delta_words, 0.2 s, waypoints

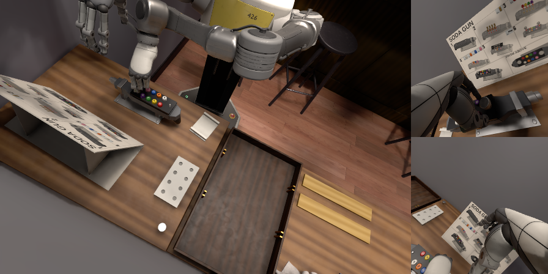R -151 392 449, 0 100 0, -35 0 -94, 104, tips 9 -10 133, 25 112 135, 7 113 135, -11 113 131. L -114 633 490, 0 100 0, 18 0 98, 23, tips 14 -24 134, 16 -78 135, 7 -47 80, -11 -43 71. Base. Camera 766, 17 89 42, 98 -19 0

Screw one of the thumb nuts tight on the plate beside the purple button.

R left 1 tipaway 0 L left 11 down 1 near 2 tipaway 0t500500500i500500500m500500499r500500499 B500500500
